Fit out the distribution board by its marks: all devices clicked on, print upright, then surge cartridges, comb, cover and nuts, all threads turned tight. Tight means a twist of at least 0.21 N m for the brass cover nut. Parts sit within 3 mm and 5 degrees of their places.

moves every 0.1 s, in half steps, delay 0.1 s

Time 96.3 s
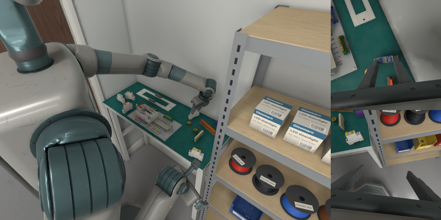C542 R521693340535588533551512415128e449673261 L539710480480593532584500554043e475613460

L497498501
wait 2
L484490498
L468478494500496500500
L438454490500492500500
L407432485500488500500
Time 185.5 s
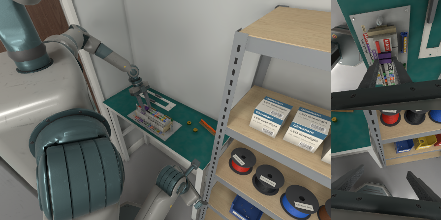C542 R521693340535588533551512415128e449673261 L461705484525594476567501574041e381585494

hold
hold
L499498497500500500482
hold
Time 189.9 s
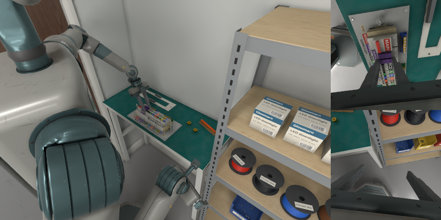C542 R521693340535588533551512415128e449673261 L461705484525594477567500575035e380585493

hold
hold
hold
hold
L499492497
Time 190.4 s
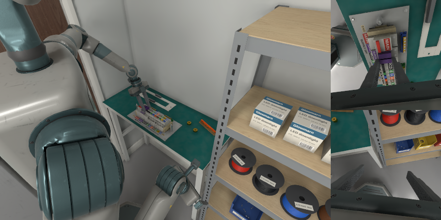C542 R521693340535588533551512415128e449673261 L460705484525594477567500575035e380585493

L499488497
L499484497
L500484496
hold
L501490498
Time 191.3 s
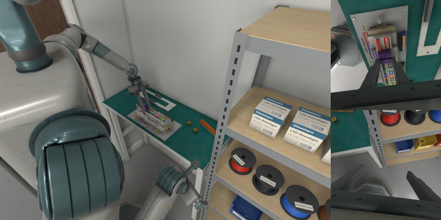C542 R521693340535588533551512415128e449673261 L461702484525594477567500575035e379584493

L499506497
L499512497
L499514497
L499518497
L499520497
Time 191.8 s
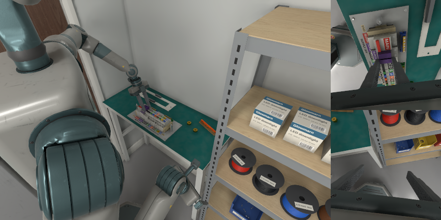C542 R521693340535588533551512415128e449673261 L461704484525594477567500575035e380585493

L496522499e518508503
L496522500
L496524500
L496522500
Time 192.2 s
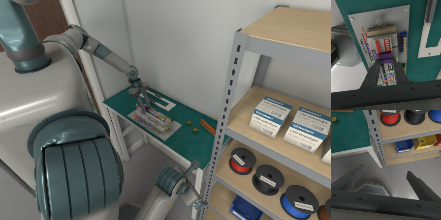C542 R521693340535588533551512415128e449672261 L461706484526594477567500575035e381585494

L496512500
L496502499
L496496499
L498492499
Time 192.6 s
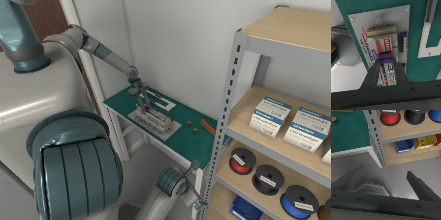C542 R521693340535588533551512415128e449672261 L461706484526594477567500575035e381585494

hold
hold
hold
L499494497
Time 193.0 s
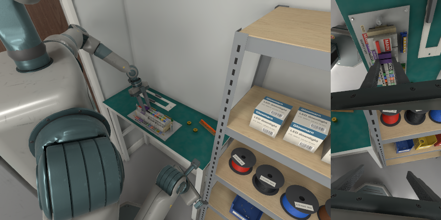C542 R521693340535588533551512415128e449672261 L461706484525594477567500575035e381585494

hold
hold
L499498497500500500510
L499498497500500500506
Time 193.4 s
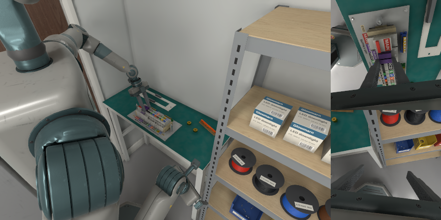C542 R521693340535588533551512415128e449672261 L461705484525594477567500575040e381585494

L499498497500500500540
L499496497500500500540
L499494497502500501533
L496494500509500510500
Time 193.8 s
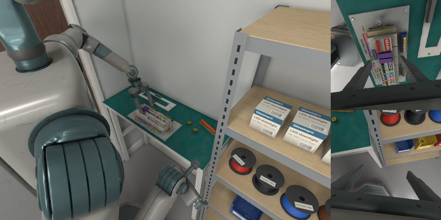C542 R521693340535588533551512415128e449672261 L461705484525594477567500575091e381584494

L490498503516500519500
L490500505524500526500
L486504508527500529500
L488508510529500532500
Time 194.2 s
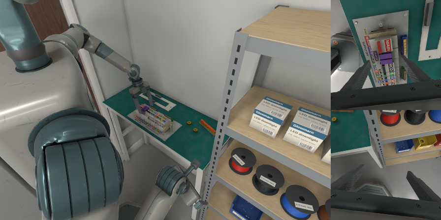C542 R521693340535588533551512415128e449672261 L459705484516598485567500574091e383584494

L489512513529500530500
L491510507521500523500
hold
hold
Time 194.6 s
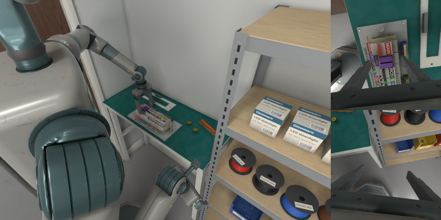C542 R521693340535588533551512415128e449672261 L458707486501600498567500574091e390586495

L498498499
hold
hold
L501512498
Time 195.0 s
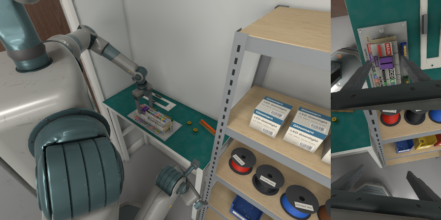C542 R521693340535588533551512415128e449672261 L457707487500600500567500574091e392587495

L501526498
L499538497e523516500
L499542497e525514501
L499534497e523514500
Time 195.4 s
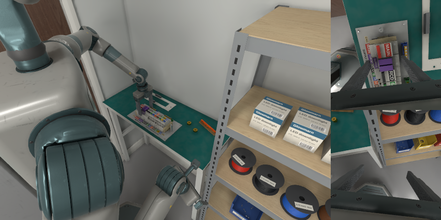C542 R521693340535588533551512415128e449673261 L458712487500600500567500574091e394589495

L499524497
hold
hold
hold
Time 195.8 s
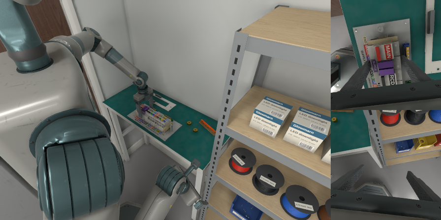C542 R521693340535588533551512415128e449673261 L458716486500600500567500574091e396590495

L501498498502500501475
L501498498
hold
hold
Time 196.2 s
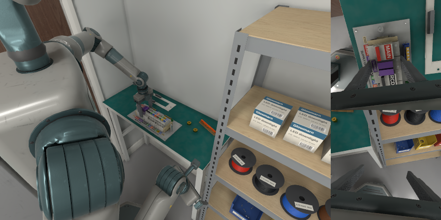C542 R521693340535588533551512415128e449673261 L458716486500600500567500574079e396590495

hold
hold
L499496497
L499494497
L499492497
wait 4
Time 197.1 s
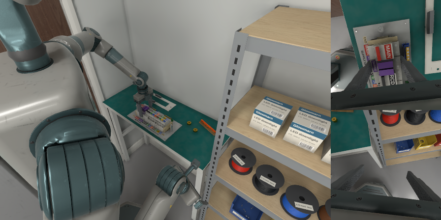C542 R521693340535588533551512415128e449673261 L458715486500600500567500574079e396590495

L499486497
L499476497
L499466497
L499464497
L501472498
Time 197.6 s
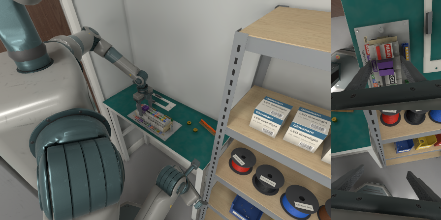C542 R521693340535588533551512415128e449673261 L458713486500600500567500575079e395589495

L501482498
hold
hold
hold
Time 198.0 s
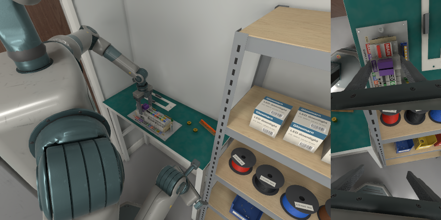C542 R521693340535588533551512415128e449673261 L458710487500600500567500574079e394587495

L499506497
L499516497
L499522497
L499520497
L501518498
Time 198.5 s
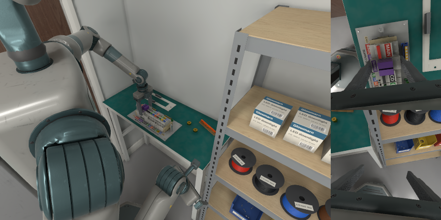C542 R521693340535588533551512415128e449673261 L458712486500600500567500574079e395588495

L499518497
L499520497
L499520497
L499520497
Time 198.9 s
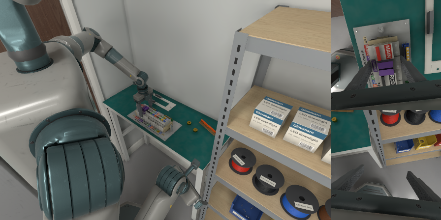C542 R521693340535588533551512415128e449673261 L458715487500600500567500574079e396590495

L499526497
hold
L499522497
L499512497
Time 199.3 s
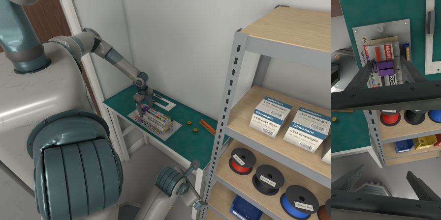C542 R521693340535588533551512415128e449673261 L458716487500600500567500575079e397591495

L499502497
L499498497
L499494497
hold
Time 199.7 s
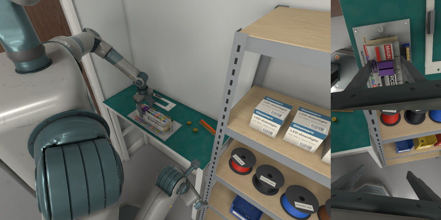C542 R521693340535588533551512415128e449673261 L458716487500600500567500575079e396591495

hold
hold
hold
L499494497501500498510
L499494497501500498508
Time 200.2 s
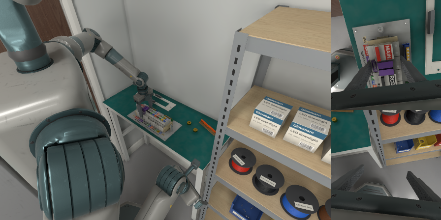C542 R521693340535588533551512415128e449673261 L458716487500600500567500575079e396591495

hold
L499498497
L499492497
L499480497
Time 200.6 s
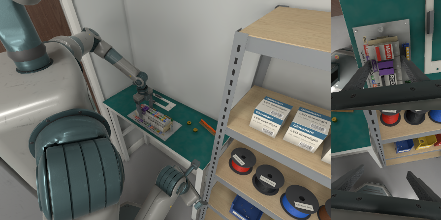C542 R521693340535588533551512415128e449673261 L458715487501600500567499575087e395590495

L504454495
L511422493e483464504
L535394487501502503500
L564376477501504503500
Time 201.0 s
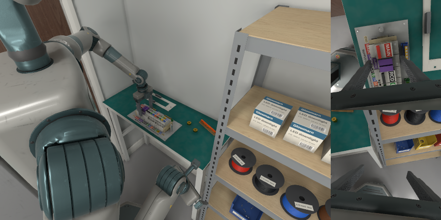C542 R521693340535588533551512415128e449673261 L458710486501600500567499575087e393588495

L599384464503508503500
L627406456505510504500
L645436449505512504460
L654464446505512504460e656504494
